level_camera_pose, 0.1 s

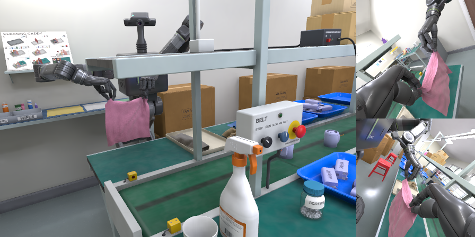R -328 204 1131, 36 93 10, 89 -38 25, 0, tips 12 42 125, 24 50 126, 6 57 126, -10 43 56, -22 42 51. L -178 218 1223, -8 93 -36, 22 37 90, 0, tips 18 -37 123, 23 -51 125, 7 -45 125, -10 -43 56, -22 -42 51. Base. Camera 461, -1 27 96, 100 5 0
R418551533536593510589462525000t500500500i500500500m500500500r500500500l500500500 L456554556492593464522537590000t500500500i500500500m500500500r500500500l500500500 B500500500

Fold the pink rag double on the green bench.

Rt504521492i496489495m499490496l501499501 Lt499487496i498506498m498506497
